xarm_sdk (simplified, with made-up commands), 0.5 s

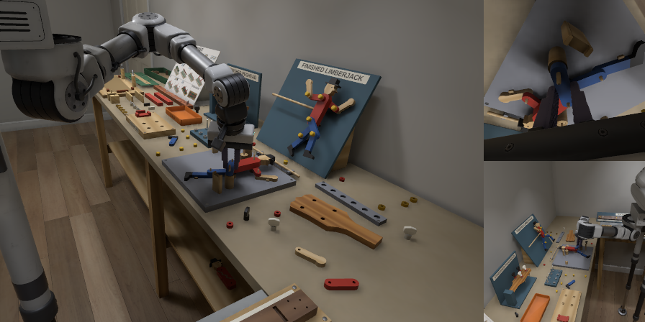R 604 -122 72, 21 21 -95, -71 71 0, 18. Base. Camera 122 -712 440, 60 68 -43, 77 -64 5
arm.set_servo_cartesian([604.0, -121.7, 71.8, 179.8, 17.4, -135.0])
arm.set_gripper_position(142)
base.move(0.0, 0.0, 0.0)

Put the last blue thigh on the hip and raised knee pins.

arm.set_servo_cartesian([603.9, -122.3, 75.3, 179.7, 16.9, -135.0])
arm.set_gripper_position(227)
base.move(0.1, -0.1, 0.0)
